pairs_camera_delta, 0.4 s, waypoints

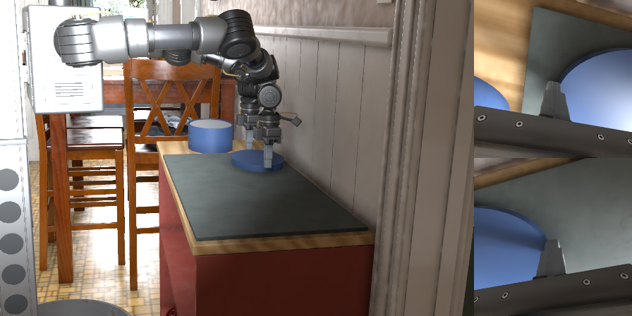R 94 18 1689, -2 97 23, 21 23 -95, 0. L 41 -39 1920, -3 97 24, 22 24 -95, 0. Base. Camera 451, 2 -97 -23

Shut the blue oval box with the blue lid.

R: position x=-19 y=-65 z=+22 rotation rx=+0.5 ry=+1.4 rz=+0.4 grip=+1 | L: position x=-11 y=-62 z=+17 rotation rx=-0.8 ry=+1.7 rz=+0.0 | base forward=+0 left=+0 turn_left=+0.0
